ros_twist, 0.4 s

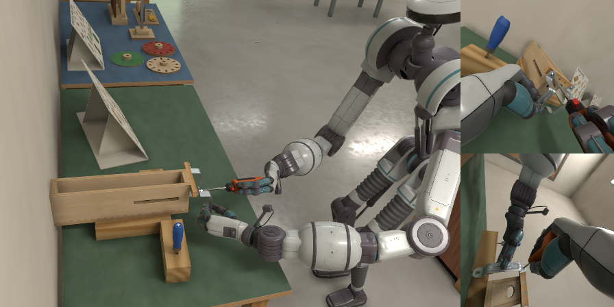R 759 205 967, 99 9 -7, -4 87 49, 35, tips 21 32 153, 30 87 154, 5 88 154. L 851 222 896, 10 -95 -29, -99 -10 -1, 2, tips 21 -46 153, 28 -68 155, 6 -68 154. Base. Camera 1146 1197 1888, -26 -76 -60, -97 23 13

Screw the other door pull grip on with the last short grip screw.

right_twist: {linear: {x: 0.016, y: -0.001, z: -0.002}, angular: {x: 0.00, y: 0.00, z: 0.00}}
right_gripper: {position: 0.021}
right_thumb: {thumb_x: 0.000, thumb_y: 0.000, thumb_z: 0.000}
right_index: {index_x: 0.000, index_y: 0.000, index_z: 0.000}
right_middle: {middle_x: 0.000, middle_y: 0.000, middle_z: 0.000}
left_twist: {linear: {x: 0.000, y: 0.000, z: 0.000}, angular: {x: 0.00, y: 0.00, z: 0.00}}
left_gripper: {position: 0.000}
left_thumb: {thumb_x: 0.000, thumb_y: 0.000, thumb_z: 0.000}
left_index: {index_x: 0.000, index_y: 0.000, index_z: 0.000}
left_middle: {middle_x: 0.000, middle_y: 0.000, middle_z: 0.000}
cmd_vel: {linear: {x: 0.000, y: 0.000}, angular: {z: 0.000}}
